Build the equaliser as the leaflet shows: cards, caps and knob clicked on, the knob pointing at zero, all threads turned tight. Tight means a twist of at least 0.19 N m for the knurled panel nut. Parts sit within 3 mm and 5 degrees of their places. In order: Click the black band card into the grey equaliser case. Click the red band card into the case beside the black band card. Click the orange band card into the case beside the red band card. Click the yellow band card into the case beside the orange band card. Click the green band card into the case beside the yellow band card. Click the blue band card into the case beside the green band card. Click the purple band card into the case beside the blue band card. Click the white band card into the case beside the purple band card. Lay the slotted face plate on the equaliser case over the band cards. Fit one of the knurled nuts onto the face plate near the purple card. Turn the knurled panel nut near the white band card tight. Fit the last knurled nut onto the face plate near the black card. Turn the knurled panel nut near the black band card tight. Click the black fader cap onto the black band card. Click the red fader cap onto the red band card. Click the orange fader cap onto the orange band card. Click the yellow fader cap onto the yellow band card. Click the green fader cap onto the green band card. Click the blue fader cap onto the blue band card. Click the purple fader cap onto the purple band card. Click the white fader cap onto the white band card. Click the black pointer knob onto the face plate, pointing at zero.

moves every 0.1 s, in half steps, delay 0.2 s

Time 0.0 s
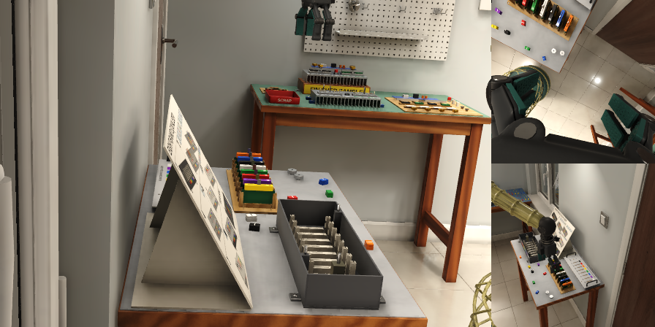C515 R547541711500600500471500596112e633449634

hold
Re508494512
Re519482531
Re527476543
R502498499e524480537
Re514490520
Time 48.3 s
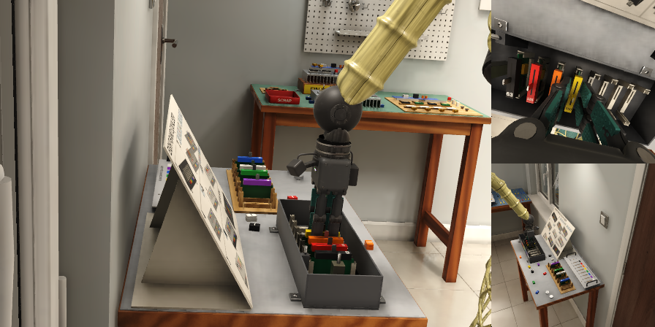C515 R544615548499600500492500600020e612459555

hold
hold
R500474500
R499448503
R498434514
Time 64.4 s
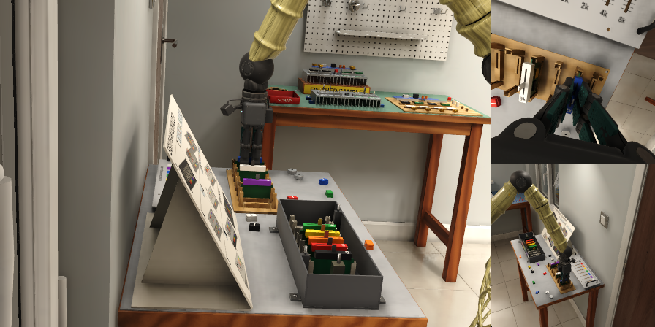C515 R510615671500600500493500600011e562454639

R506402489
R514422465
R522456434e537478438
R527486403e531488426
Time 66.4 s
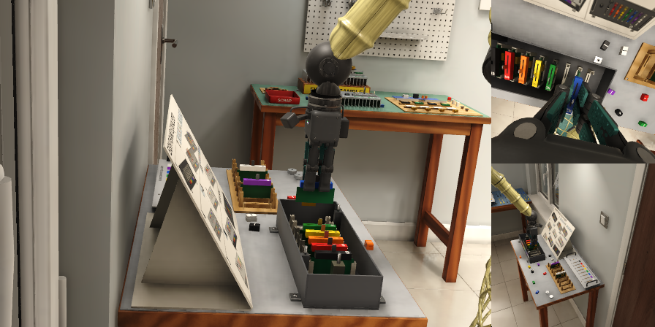C515 R542598567500600501492499600011e615446566

Re495500503
hold
hold
hold
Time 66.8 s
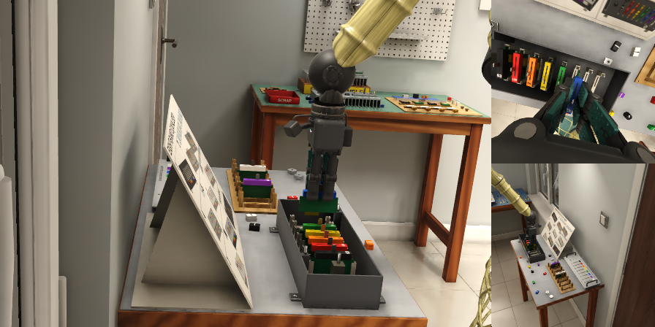C515 R542601564500600500493500600011e616448564

hold
hold
hold
R501500502
hold
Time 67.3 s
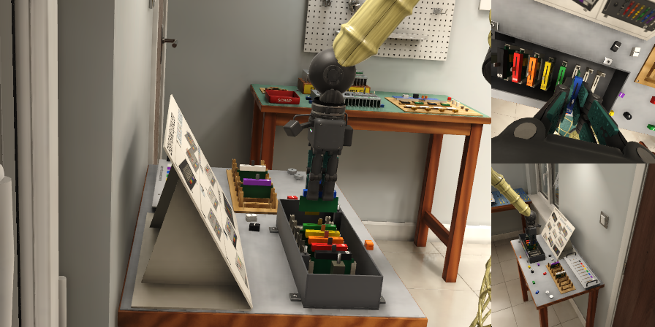C515 R542601564500600500493500600011e615448564

hold
hold
R500520500
R500542500
R500552500
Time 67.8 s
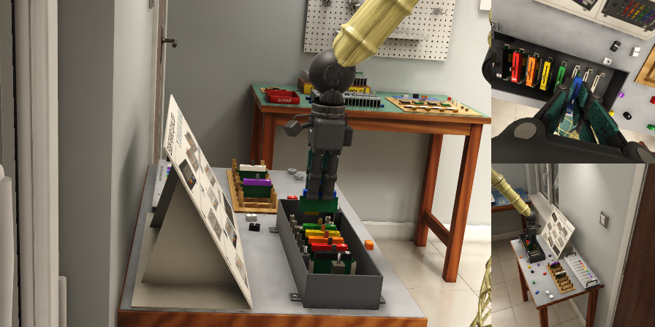C515 R542601564500600500493500600011e615448564

R500550500
R502540499e471522496
R503536501e475520494
R500532500e477516498
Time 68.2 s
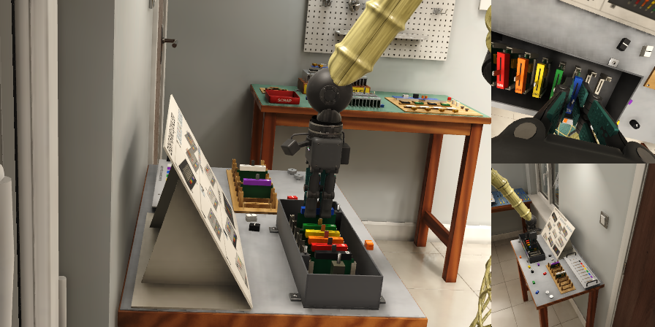C515 R542611564500600500493500600011e608453563

R501528502e478514499
R501528502e480516500
Re488512499
R503522501
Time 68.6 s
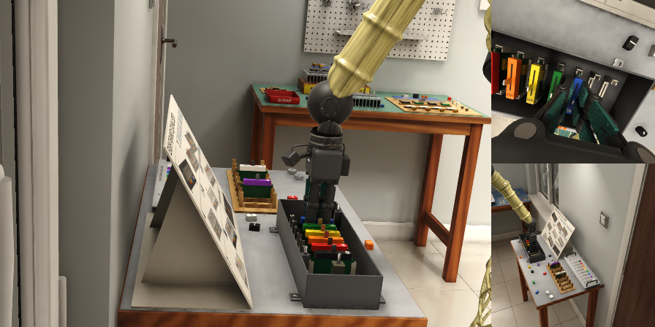C515 R542616564499600500493500600011e604455563

hold
hold
R503514501500500500500
R503504501
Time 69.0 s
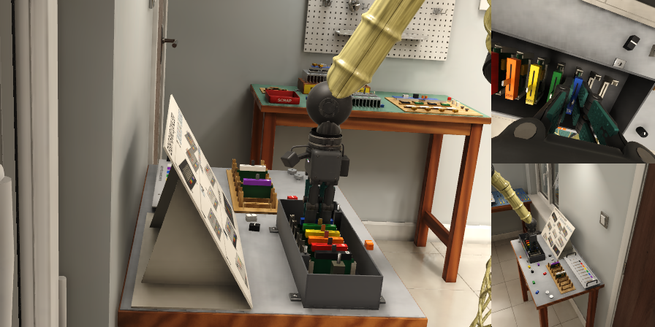C515 R542616564500600500492500600011e604456563

R501498502
R503492501
hold
hold
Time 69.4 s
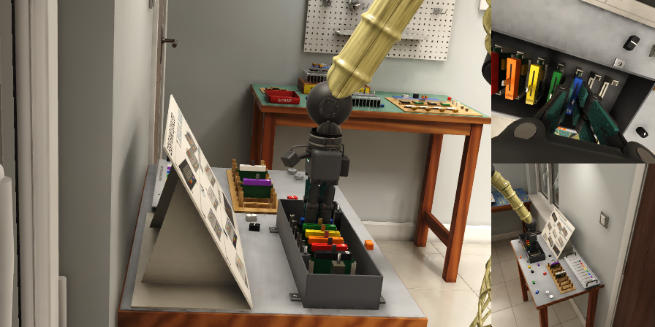C515 R542616564500600500492500600011e604455564

R503492501500500500510
R503492501500500500509
hold
R500498500
